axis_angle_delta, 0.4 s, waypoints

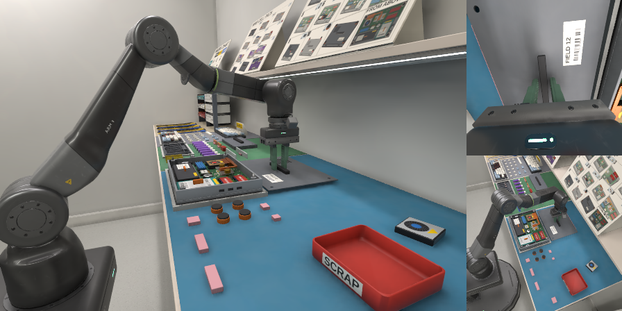R 673 120 24, 0 0 -100, -100 -2 0, 24. Base. Camera 322 -582 256, 27 93 -24, 96 -29 -3

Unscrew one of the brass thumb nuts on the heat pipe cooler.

position: -0.2 0.0 1.7; rotation: 0.04 -1.00 0.00 5.9
base: 0.0 0.0 0.0
